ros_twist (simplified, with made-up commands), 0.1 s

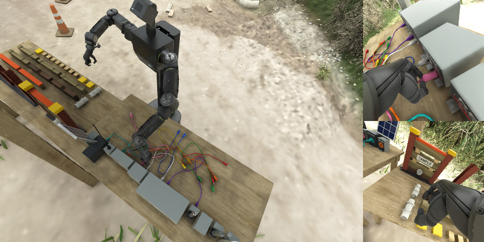R 384 -350 172, -2 26 -97, 100 8 0, 15, tips 14 20 91, 14 59 92, 6 37 62, -8 34 56, -18 33 50. L 591 508 34, 29 -9 -95, 18 -97 15, 0, tips 13 -35 87, 16 -46 92, 6 -38 53, -8 -35 48, -18 -34 44. Base. Camera 754 872 1182, -43 -31 -85, -69 72 9

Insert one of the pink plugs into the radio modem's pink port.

right_twist: {linear: {x: 0.000, y: 0.000, z: 0.000}, angular: {x: 0.00, y: 0.00, z: 0.00}}
right_gripper: {position: 0.015}
right_thumb: {thumb_x: 0.000, thumb_y: 0.000, thumb_z: 0.000}
right_index: {index_x: 0.000, index_y: 0.000, index_z: 0.000}
right_middle: {middle_x: 0.000, middle_y: 0.000, middle_z: 0.000}
right_ring: {ring_x: 0.000, ring_y: 0.000, ring_z: 0.000}
right_little: {little_x: 0.000, little_y: 0.000, little_z: 0.000}
left_twist: {linear: {x: 0.011, y: -0.003, z: 0.003}, angular: {x: 0.00, y: 0.00, z: 0.00}}
left_gripper: {position: 0.000}
left_thumb: {thumb_x: 0.000, thumb_y: 0.000, thumb_z: 0.000}
left_index: {index_x: 0.000, index_y: 0.000, index_z: 0.000}
left_middle: {middle_x: 0.000, middle_y: 0.000, middle_z: 0.000}
left_ring: {ring_x: 0.000, ring_y: 0.000, ring_z: 0.000}
left_little: {little_x: 0.000, little_y: 0.000, little_z: 0.000}
cmd_vel: {linear: {x: 0.000, y: 0.000}, angular: {z: 0.00}}
